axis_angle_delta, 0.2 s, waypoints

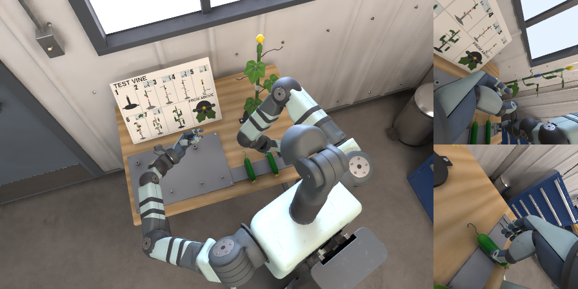R 368 -200 789, -3 7 -100, -34 -94 -5, 40, tips 13 13 105, 17 65 106, 4 65 105, -10 66 103. L 529 27 975, -40 -85 34, -74 51 43, 11, tips 12 -23 104, 13 -57 106, 6 -36 62, -8 -34 55. Base. Camera -57 273 2091, 41 -21 -89, -58 -81 -7

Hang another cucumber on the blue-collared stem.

right position: 0.0 -0.1 -1.9; thumb: 0.0 0.0 0.0; ring: 0.0 0.0 0.0
left position: 0.0 0.0 0.0; rotation: 0.87 0.49 0.05 0.1; thumb: 0.0 0.0 0.0; index: 0.0 0.0 0.0; middle: 0.0 0.0 0.0; ring: 0.0 0.0 0.0
base: 0.0 0.0 0.0
